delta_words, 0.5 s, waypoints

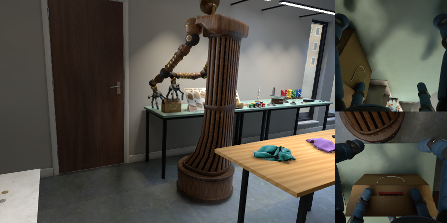R 100 400 2598, 14 95 -28, -93 22 29, 140, tips 0 -79 179, 80 0 179, 0 80 179, -80 0 179. L -68 492 2774, 36 92 11, -89 31 32, 195, tips 0 110 179, 110 0 179, 0 -109 179, -110 0 179. Base. Camera 557, 1 20 98, 100 -3 0

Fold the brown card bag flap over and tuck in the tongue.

R left 1 up 2 away 3 tipnear 6 tipright 3 open 3t500497500i503500500m499502500r496500499 L left 7 up 9 tipaway 0t500500500i500500500m503495499r500500500 B500500500
